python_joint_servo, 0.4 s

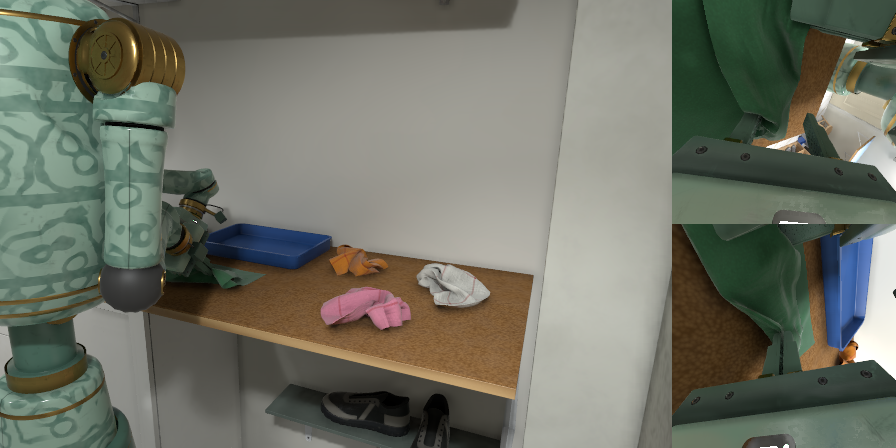R joints -7 1 -39 107 124 76 111, 381 -47 40, 71 0 -71, 71 -1 71, 2. L joints 51 4 -61 52 119 -137 5, 380 62 46, -58 0 -81, -81 1 58, 58. Torso joints 459. Base. Camera -486 -799 440, 87 42 -25, 43 -90 1
right.servo_j([-0.120, 0.009, -0.683, 1.872, 2.166, 1.325, 1.943])
right.gripper.move(0.002)
left.servo_j([0.883, 0.061, -1.072, 0.915, 2.080, -2.398, 0.090])
left.gripper.move(0.058)
torso.move(0.459)
base.move(0.000, 0.000, 0.000)

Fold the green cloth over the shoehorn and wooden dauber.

right.servo_j([-0.120, 0.009, -0.682, 1.870, 2.169, 1.323, 1.945])
right.gripper.move(0.001)
left.servo_j([0.787, 0.187, -1.046, 1.314, 1.838, -2.288, 0.187])
